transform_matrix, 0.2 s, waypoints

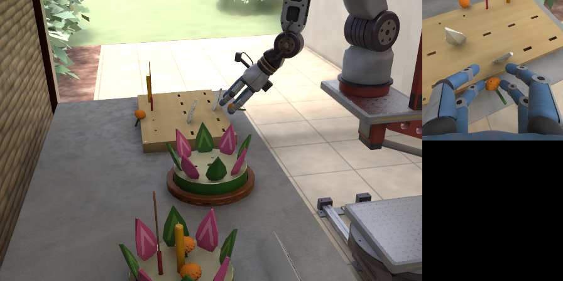R 756 53 885, 63 -25 -74, -37 -93 -1, 45, tips 18 -30 146, 18 30 146, -18 20 149, -18 -22 149. Base. Camera 1037 1342 1379, -15 -89 -43, -98 18 -2
matrix: 0.681 -0.374 0.629 0.756 -0.279 -0.928 -0.249 0.053 0.677 -0.006 -0.736 0.885; gripper: 0.045; thumb: 0.018 -0.030 0.146; index: 0.018 0.030 0.146; middle: -0.018 0.020 0.149; ring: -0.018 -0.022 0.149
base: 0.000 0.000 0.000

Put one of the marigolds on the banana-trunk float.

matrix: 0.667 -0.437 0.604 0.755 -0.370 -0.897 -0.240 0.070 0.646 -0.063 -0.760 0.908; gripper: 0.044; middle: -0.018 0.015 0.148; ring: -0.018 -0.017 0.148
